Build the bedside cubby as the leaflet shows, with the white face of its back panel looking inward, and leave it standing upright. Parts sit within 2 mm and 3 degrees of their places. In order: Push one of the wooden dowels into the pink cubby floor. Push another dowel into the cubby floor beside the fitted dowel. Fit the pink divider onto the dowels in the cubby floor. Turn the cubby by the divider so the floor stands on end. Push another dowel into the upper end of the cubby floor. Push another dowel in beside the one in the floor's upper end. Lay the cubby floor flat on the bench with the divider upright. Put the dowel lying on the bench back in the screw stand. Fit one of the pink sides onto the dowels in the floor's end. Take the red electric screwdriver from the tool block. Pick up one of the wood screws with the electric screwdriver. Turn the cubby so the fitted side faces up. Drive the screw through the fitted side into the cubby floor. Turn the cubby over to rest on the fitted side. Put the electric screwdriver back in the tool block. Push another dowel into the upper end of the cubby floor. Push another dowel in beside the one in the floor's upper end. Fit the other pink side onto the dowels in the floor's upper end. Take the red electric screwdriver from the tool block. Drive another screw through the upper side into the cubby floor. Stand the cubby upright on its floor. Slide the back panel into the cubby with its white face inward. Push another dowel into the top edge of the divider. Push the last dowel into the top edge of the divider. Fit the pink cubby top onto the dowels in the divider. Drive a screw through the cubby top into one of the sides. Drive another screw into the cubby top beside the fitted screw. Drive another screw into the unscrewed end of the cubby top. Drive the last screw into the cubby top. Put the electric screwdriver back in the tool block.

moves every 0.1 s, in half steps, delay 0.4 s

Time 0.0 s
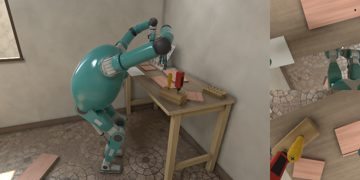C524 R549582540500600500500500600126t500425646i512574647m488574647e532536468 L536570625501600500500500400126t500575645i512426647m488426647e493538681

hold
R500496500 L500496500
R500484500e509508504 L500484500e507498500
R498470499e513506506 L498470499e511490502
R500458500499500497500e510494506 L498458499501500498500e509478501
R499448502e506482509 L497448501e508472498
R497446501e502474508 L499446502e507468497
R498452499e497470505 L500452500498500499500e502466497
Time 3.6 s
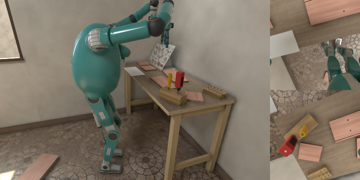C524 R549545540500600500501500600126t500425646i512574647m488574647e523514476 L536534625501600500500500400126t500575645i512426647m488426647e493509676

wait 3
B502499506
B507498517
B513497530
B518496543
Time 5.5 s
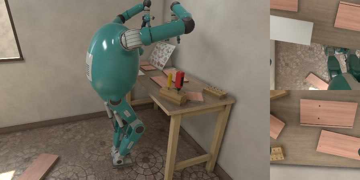C524 R572545591500600500454500589126t500425646i512574647m488574647e581514525 L522534660501600501547500412126t500575645i512426647m488426647e458509685

B504499512
hold
hold
hold
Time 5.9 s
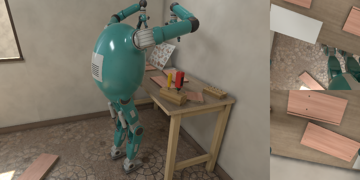C524 R574545608500600500442500582126t500425646i512574647m488574647e591514541 L515534669501600501558500419126t500575645i512426647m488426647e449509685

hold
R525522486500512500500t500501500i500499500m500499500e509496474
R547544473499524502500t500510500i500490500m500490500e515488446
R566558461499532502500t500512500i500488500m500488500e515482432
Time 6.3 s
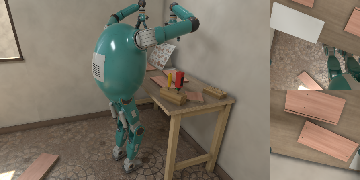C524 R573545609500600500441500581126t500425646i512574647m488574647e591513541 L514533669501600501559500419126t500575645i512426647m488426647e449509685

R575564456499536502500t500511499i500489499m500489499e516496435
R578570455499538502500t500508499i500490499m500490499e517520440
R578570455499538502500t500506500i500489500m500489500e516532447
R576568454500538500500t500506500i500488500m500488500e514532451
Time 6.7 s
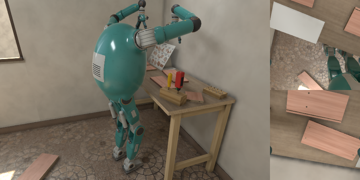C524 R580551605500600499451500587119t500431646i512567647m488567647e594511532 L514533670501600501559500419126t500575645i512426647m488426647e449509685

R574572453499538502500t500506500i500488500m500488500e510534456
R576568454498536499500t500507500i500488500m500488500
R576568454498536499500t500508500i500488500m500488500
R576572454500538500500t500509500i500488500m500488500
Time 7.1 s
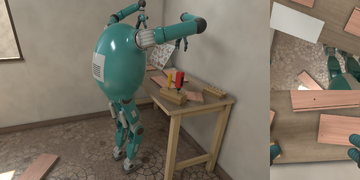C524 R598566595498600499478501598095t500442646i512554647m488554647e597517520 L514534670501600501559500419126t500575645i512426647m488426647e449509685

R577570453500538500500t500509500i500488500m500488500
R576568451500538500500t500509500i500488500m500488500
R574570453498538499500t500509500i500488500m500488500
R574570453500538497500t500511500i500488500m500488500
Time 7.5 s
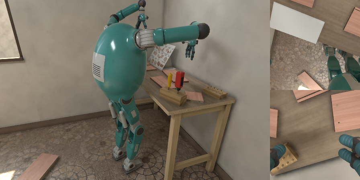C524 R614582585497600498506502600072t500450646i512539647m488539647e598524512 L514534670501600501559500419126t500575645i512426647m488426647e449509685

R574570453500538497500t500512500i500488500m500488500
R573568452501536498500t500512500i500495500m500495500
R569566454502536497500t500512500i500495500m500495500
R562558459501532496500t500513500
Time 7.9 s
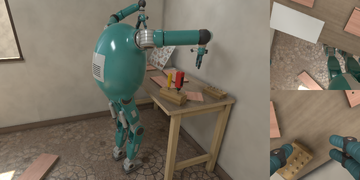C524 R633600573497600498538503592043t500463646i512524647m488524647e599532508 L514533670501600501559500419126t500575645i512426647m488426647e449509685

R553550465501526496500t500505499i500495499m500495499
R540538472501520496500t500518492i500484494m500484494
R530528480500516497500t500505499i500497499m500497499
R517514490t500515494i500491496m500491496
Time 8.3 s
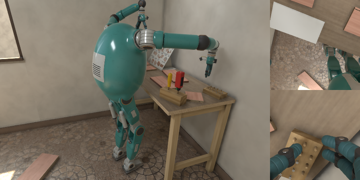C524 R648614563498600500562502579021t500478646i512516647m488516647e598540510 L514533669501600501559500419126t500575645i512426647m488426647e449509685

R504504498501502498500t500495504i500508503m500508503
hold
hold
hold
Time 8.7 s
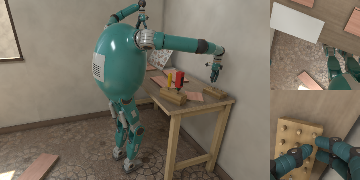C524 R655620558500600500570501571002t500489642i512508644m488508644e598545513 L514533670501600501559500419126t500575645i512426647m488426647e449509685

R496524502
R492546501499498502500t500499500
R493548500
R500534500
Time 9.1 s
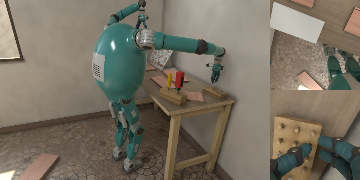C524 R655620558500600500570500571012t500485645i512514646m488514646e598544512 L514533670501600501559500419126t500575645i512426647m488426647e449509685

R500520500
hold
hold
hold
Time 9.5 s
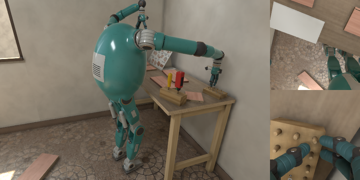C524 R653629558499600500570501572013t500484645i512515647m488515647e597549514 L514534670501600501559500419126t500575645i512426647m488426647e449509685

hold
R499502502t500504500i500495500m500495500
R499500502
Rt500505500i500495500m500495500
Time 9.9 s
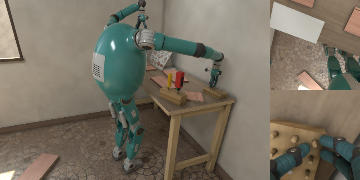C524 R653630558499600500570501571013t500484645i512515647m488515647e597550514 L514534670501600501559500419126t500575645i512426647m488426647e449509685

Rt500505500i500495500m500500499
R498500499t500504500i500495500
Rt500502500i500498500
Rt500502499i500498499m500496500
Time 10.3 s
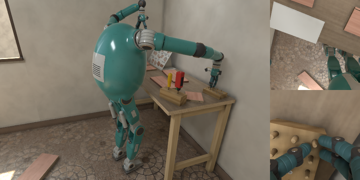C524 R653630558499600500570500572007t500487645i512511647m488512647e597550514 L514534670500600501559500419126t500575645i512426647m488426647e449509685

Rt500505497i500495497m500493499
Rt500507496i500494497m500492498
R500498500t500511494i500490495m500491496
R500496500t500512494i500488494m500492496
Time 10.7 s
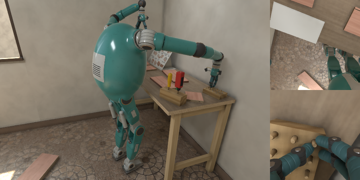C524 R653630558499600500570500572003t500490646i512509647m488512646e597550514 L514533670501600501559500419126t500575645i512426647m488426647e449509685

Rt500511495
R502496501i500487495
Rm500497499
hold
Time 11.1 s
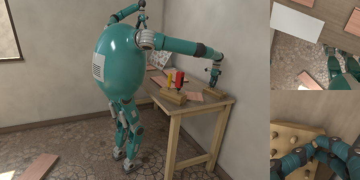C524 R653630558499600500570501572000t500493644i512509646m488503644e597549513 L514534670501600501559500419126t500575645i512426647m488426647e449509685

hold
hold
R498490499
R498478499t500510496i500486494m500496499
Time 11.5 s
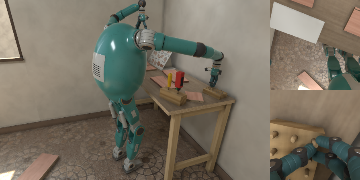C524 R653629558499600500570500572000t500493644i512509647m488502643e597549514 L514533670501600501559500419126t500575645i512426647m488426647e449509685

R501468498
R494466501e505474486
R469468512500498500500e505470469
R438474524502496501500t500511495i500485493m500496498e502472457
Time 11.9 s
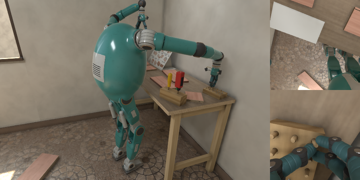C524 R653627558500600500570500571000t500493644i512509647m488502643e597548512 L514534670501600501559500419126t500575645i512426647m488426647e449509685

R411482529502494501500
R397488531503492500500
R391498534503492500500
R391502534502492501500
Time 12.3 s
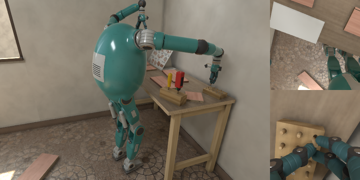C524 R646620561500600500569500573000t500493644i512509647m488502644e598542506 L514534670500600501559500419126t500575645i512426647m488426647e449509685

R389506532504492501500
R390508531504492501500
R390508528504492501500
R390512528504492501500e500506510
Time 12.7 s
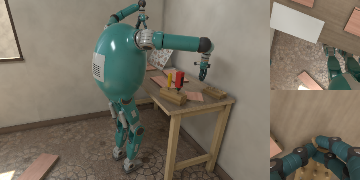C524 R623618568501600502564498576000t500493644i512509647m488502644e598540499 L514533670501600501559500419126t500575645i512426647m488426647e449509685

R390514528506492499500e501508518
R390512528506492499500
R391516524506492499500
R399514522506492499500
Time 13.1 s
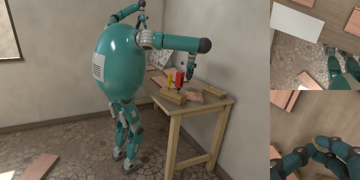C524 R602620574501600506560495580000t500493644i512509647m488502644e597541499 L514533670501600501559500419126t500575645i512426647m488426647e449509685

R409512522506494499500
R421510519504494498500
R439508512503496500500
R456506510503496500500
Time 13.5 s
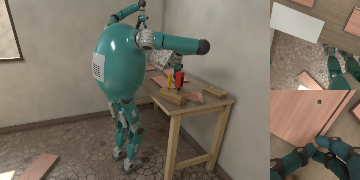C524 R578623579502599510555491583000t500493644i512509647m488502644e598546505 L514534670500600501559500419126t500575645i512426647m488426647e449509685

R476504505t500510496i500484493
hold
hold
hold
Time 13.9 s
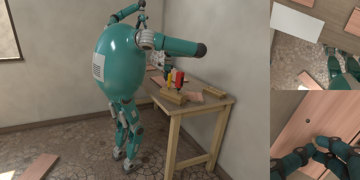C524 R561624584502599514552487585000t500493644i512509647m488502644e597551512 L514533670501600501559500419126t500575645i512426647m488426647e449509685

hold
R493508502498500499500
R484516505498500496500
R486520505498500496500
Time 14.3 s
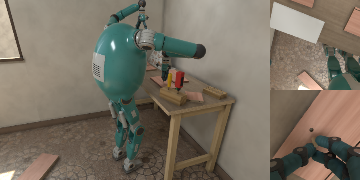C524 R560625584502599514551487585000t500493645i512509647m488502644e597551512 L514533670501600501559500419126t500575645i512426647m488426647e449509685

R493516502
R497510500500500497500
hold
R500500500500500500500
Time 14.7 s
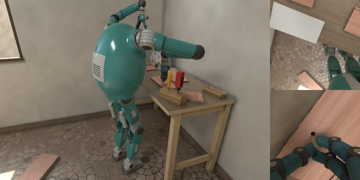C524 R558627585504599513551487585000t500493645i512509647m488502644e596554515 L514534670501600501559500419126t500575645i512426647m488426647e449509685

hold
hold
R500500500
R500502500
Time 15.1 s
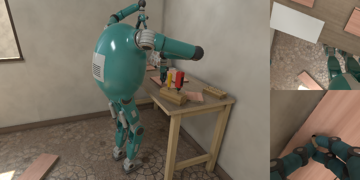C524 R558629585505599513551487585000t500493645i512509647m488502644e596555516 L514533670501600501559500419126t500575645i512426647m488426647e449509685

R498504499
R498508499
R500510500
R502510501
hold
Rt500513494i500487495m500495498
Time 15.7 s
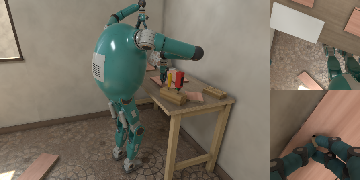C524 R557630584505599513551487585000t500493645i512509647m488502644e596556516 L514533670501600501559500419126t500575645i512426647m488426647e449509685

R500498500t500511494i500493497
R500500500t500511494m500494497 L500500500
Rm500493497
hold
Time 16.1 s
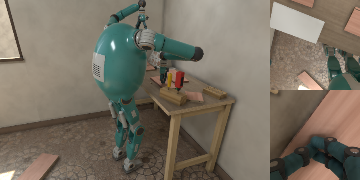C524 R558631585505599512551487585000t500496644i512502644m488502644e595556516 L514534670500600501559500419126t500575645i512426647m488426647e449509685

hold
hold
Rt500510495
Rt500503498i500498499m500499500
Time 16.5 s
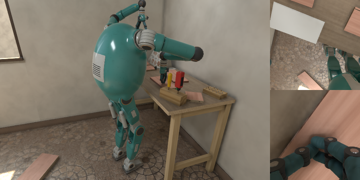C524 R558631585505599513551487585000t500496644i512502645m488502644e595557516 L514534670501600501559500419126t500575645i512426647m488426647e449509685

Rt500498500i500502501m500503501
Rm500503501
R500478500t500498500i500502501m500503501
R500444500t500495501i500506501m500506501
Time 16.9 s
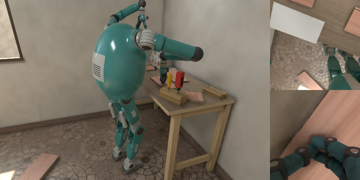C524 R558631585505599513551487585000t500495644i512503645m488503645e595556516 L514534670501600501559500419126t500575645i512426647m488426647e449509685

R500416500t500491501i500510501m500509501
R498402499t500491501i500510501m500509501
R497396500m500506501
R499394502i500503500
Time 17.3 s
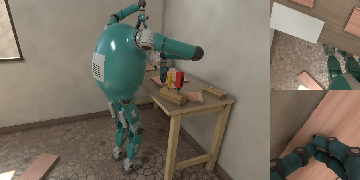C524 R558625585505599513551487585000t500493644i512505646m488506646e596553516 L514534670501600501559500419126t500575645i512426647m488426647e449509685

R500394500e506428502
R500396500e503428502
R498402499e500436500
R497414500
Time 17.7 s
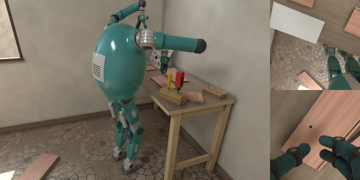C524 R558600585505599513551486585014t500484645i512515647m488515647e598540516 L514534670501600501559500419126t500575645i512426647m488426647e449509685

R500428500
R500446500
R500468500
R502488501
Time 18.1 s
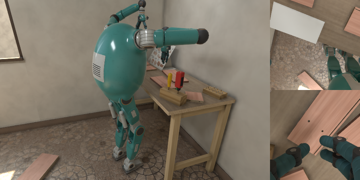C524 R558581584505599513551486585014t500484645i512515646m488515647e598526516 L514534670501600501559500419126t500575645i512426647m488426647e449509685

R502498501
hold
hold
hold
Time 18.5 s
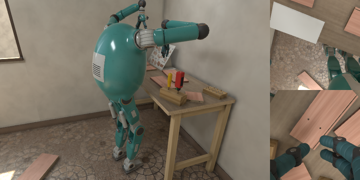C524 R558573585505599512551487585014t500484645i512515646m488515647e598522516 L514534670501600501559500419126t500575645i512426647m488426647e449509685

E500514
E500541
E500571
E500588
E500584
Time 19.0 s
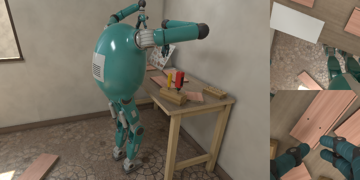C524 R558573585505599512551487585014t500484645i512515646m488515647e598522516 L514534670501600501559500419126t500575645i512426647m488426647e449509685

E500560
hold
hold
hold
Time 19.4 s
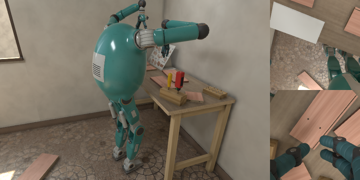C524 R558573585505599512551487585014t500484645i512515646m488515647e598522516 L514534670501600501559500419126t500575645i512426647m488426647e449509685

hold
hold
hold
hold
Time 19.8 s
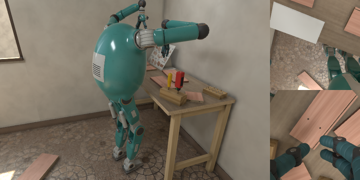C524 R558574585505599512551487585014t500484645i512515646m488515647e598522516 L514534670501600501559500419126t500575645i512426647m488426647e449509685

B499501503
B496503510
B491506518
B487509526
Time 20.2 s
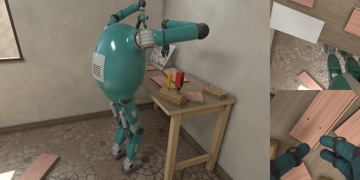C524 R558573585505599512551487585014t500484645i512515646m488515647e598522516 L514534670501600501559500419126t500575645i512426647m488426647e449509685

B484512534
B481514541
B477516548
B474518555
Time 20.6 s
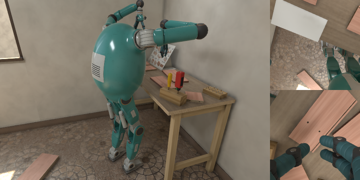C524 R552574588504599513547487587014t500484645i512515646m488515647e596522522 L504534671500600501563500423126t500575645i512426647m488426647e438509683

B472519561
B469521566
B466522570
B464523574
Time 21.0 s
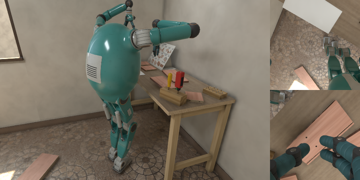C524 R535574598502599513534487593014t500484645i512515646m488515647e587522539 L476534673500600501574500432126t500575645i512426647m488426647e408509676

B463524577
B462525580
B461525581
B461525582
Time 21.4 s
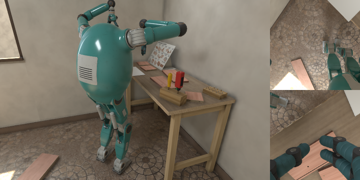C524 R507574608500599513513487598014t500484645i512515646m488515647e571522561 L433534669500600501586500450126t500575645i512426647m488426647e367509657

B461525582
B462525581
B463525578
B464524575
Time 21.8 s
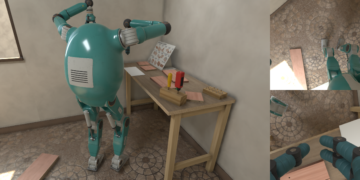C524 R473574612497599513489487599014t500484645i512515646m488515647e547522582 L386534652500600501596500472126t500575645i512426647m488426647e325509624

B465523573
B467522569
B470520563
B473518558
